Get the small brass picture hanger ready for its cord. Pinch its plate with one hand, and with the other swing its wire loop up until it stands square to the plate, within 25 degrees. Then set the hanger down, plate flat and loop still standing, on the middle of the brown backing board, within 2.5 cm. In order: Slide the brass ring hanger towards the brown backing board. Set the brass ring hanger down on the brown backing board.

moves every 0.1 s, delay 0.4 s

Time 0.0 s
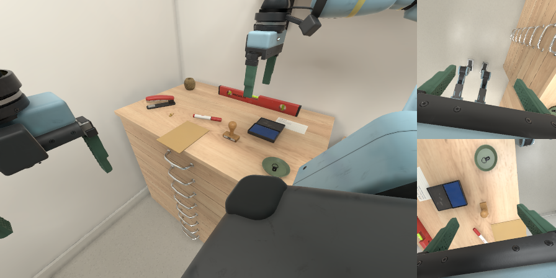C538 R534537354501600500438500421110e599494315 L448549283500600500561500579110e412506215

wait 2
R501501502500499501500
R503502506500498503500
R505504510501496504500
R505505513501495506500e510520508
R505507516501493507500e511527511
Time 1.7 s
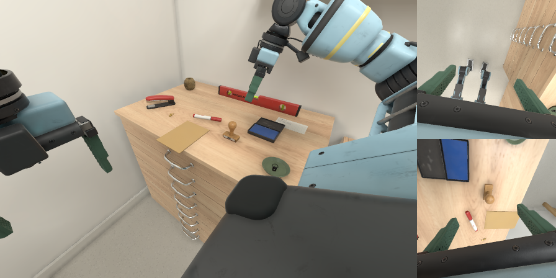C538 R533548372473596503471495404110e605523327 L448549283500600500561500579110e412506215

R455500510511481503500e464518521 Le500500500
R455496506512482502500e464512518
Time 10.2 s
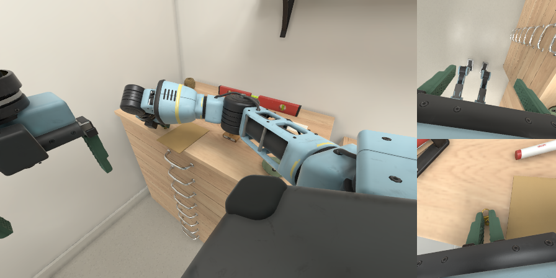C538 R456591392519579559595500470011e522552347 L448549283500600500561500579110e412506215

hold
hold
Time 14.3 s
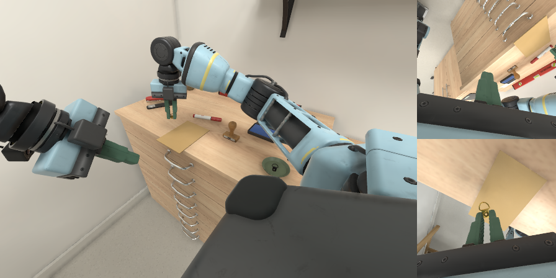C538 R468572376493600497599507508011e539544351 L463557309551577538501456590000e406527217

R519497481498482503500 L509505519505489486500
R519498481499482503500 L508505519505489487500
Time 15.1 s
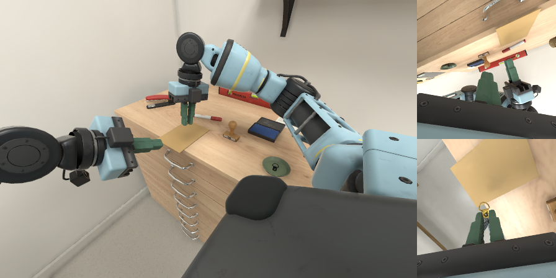C538 R484569359487598488580517557011e561544351 L471560325559546566454452575000e405542219

R511499489499490501500 L513512523502496495500e517510518
R506499494499494501500 L507507515501498497500e511513510
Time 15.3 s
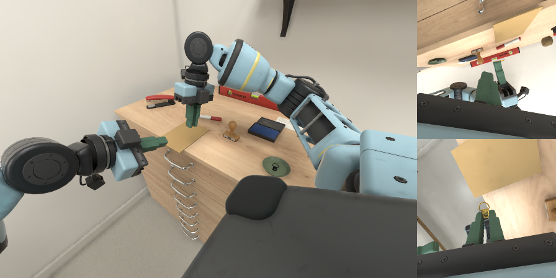C538 R488568355486598485572520567011e565544350 L473561329558537572444454569000e406544220

R502500497 L502505506e504508503
hold
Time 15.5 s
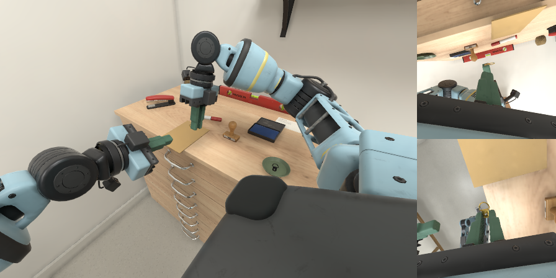C538 R492567351486597482563522575011e570543349 L476563334556529578436456563000e409545223

L499500500500499500500
hold
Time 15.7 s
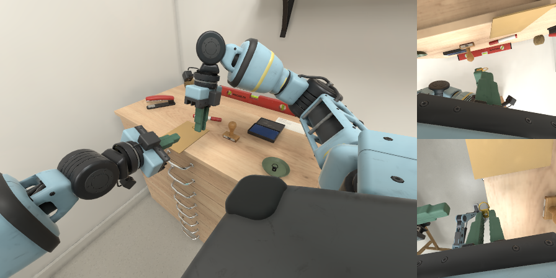C538 R494567349487597481556523580011e572543349 L479566339555525580432458560000e412547227

R500500500
L500500500
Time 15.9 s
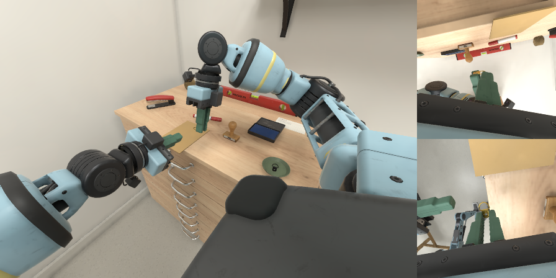C538 R495567348487597480554524581011e573543348 L480567341555525580431459560000e414549228

hold
L501500501
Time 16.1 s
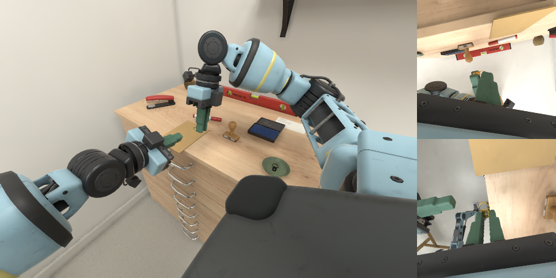C538 R495567348487597480554524581011e573543348 L480567341554525580431459559000e414548228

L503502505
L507503510
L512504516
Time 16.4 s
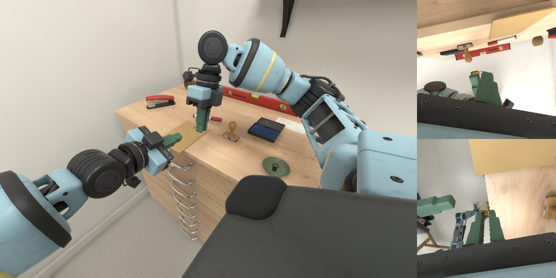C538 R495567348487597480554524581011e573543348 L480567341554524581430459559000e414548228

L514505520
L513506519
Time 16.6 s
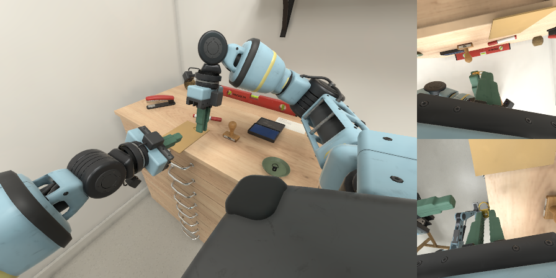C538 R495567348487597480554524581011e573543348 L480567341554525581431459559000e414548228

L511505517
L507502512
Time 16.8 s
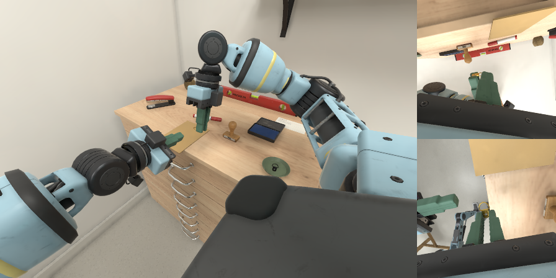C538 R495567348487597480554524581011e573543348 L481568343554524581430459559000e416549230

L504499507
L501496504
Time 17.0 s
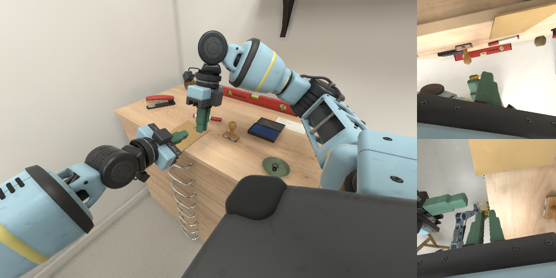C538 R495567348487597480554524581011e573543348 L484569347554525580431459559000e420551234

L500495503
L500494502
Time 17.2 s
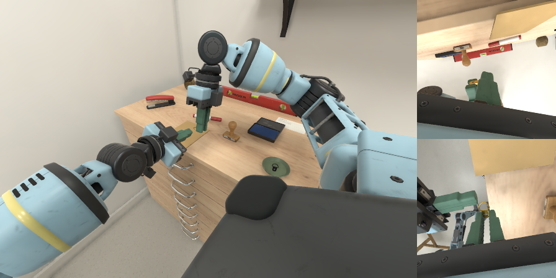C538 R495567348487597480554524581011e573543348 L487570351554525580431459559000e424554236

L501494501
L502494500
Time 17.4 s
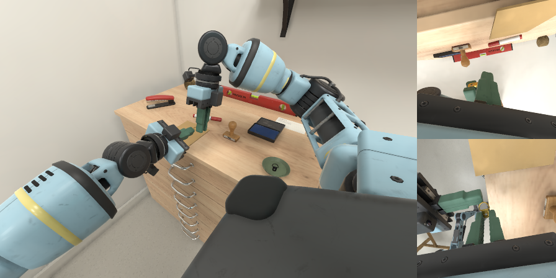C538 R495567348487597480554524581011e573543348 L488570352554525581430459559000e426555238

L503495499
L503496499
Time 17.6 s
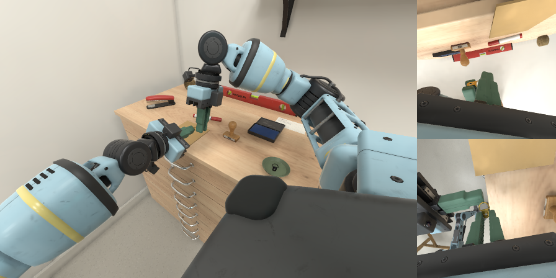C538 R495567348487597480554524581011e573543348 L488569353554525581431459559000e427555238

L503498499
L503499499e500494501
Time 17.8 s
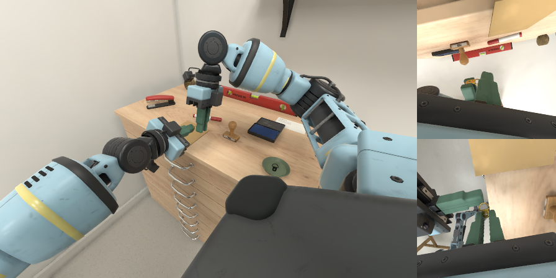C538 R495567348487597480554524581011e573543348 L488568353554525581430459559000e427554238

L502499499e499495499
L498499500e499501499
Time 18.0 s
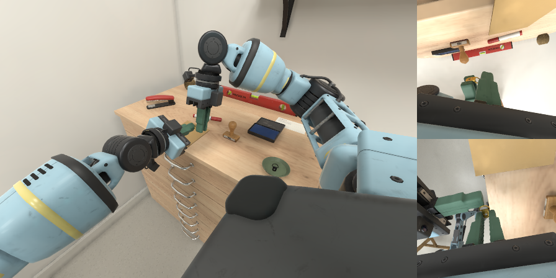C538 R495567348487597480554524581011e573543348 L489566353554525581430459559000e427553238

L493499500e498506498
L486497498e493505494
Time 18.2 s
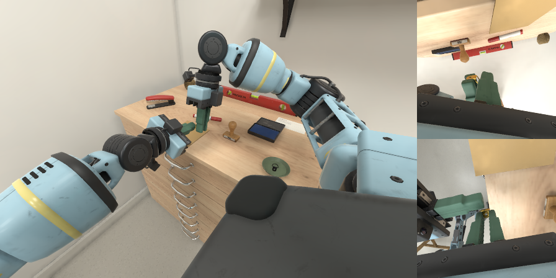C538 R495567348487597480554524581011e573543348 L489566353554524581430459559000e427552238

L481496494e489502493
L483497494e489503491
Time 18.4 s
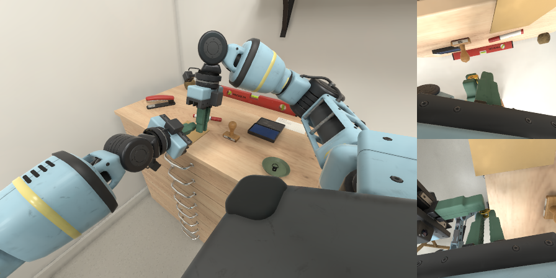C538 R495567348487597480554524581011e573543348 L490566353554525581431459559000e427550239

L490498495e493503494
L496499498e497502497
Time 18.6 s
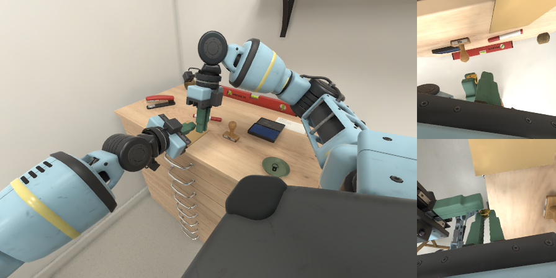C538 R495567348487597480554524581011e573543348 L489566353554525581430459559000e426552238

Le499500499
hold
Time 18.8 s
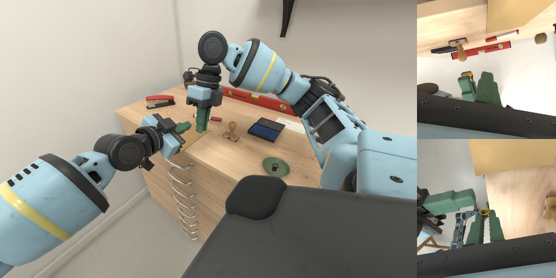C538 R495567348487597480554524581011e573543348 L485565352554525581430459559000e424552236

hold
R497500504501500500500 L497498496
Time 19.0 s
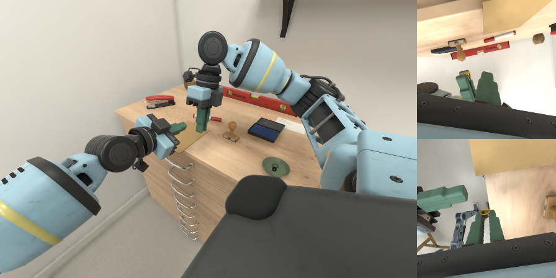C538 R495567348487597480554524581011e573543348 L482564351554525581430459559000e422553235

R494502510502500499500 L494497491
R488504518505500497500 L488495483e482492486
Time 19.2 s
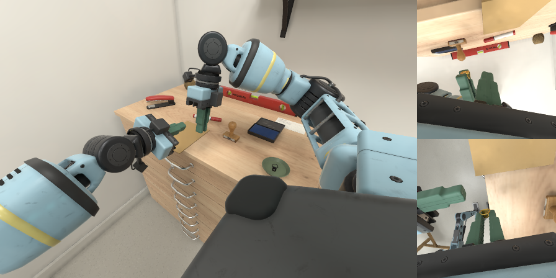C538 R495567348487597480554524581011e573543348 L482564351554525581430459559000e422553235

R482506526507500495500 L485493477500501500540e477488481
R478508534509500494500 L483492474500500500540e475487477
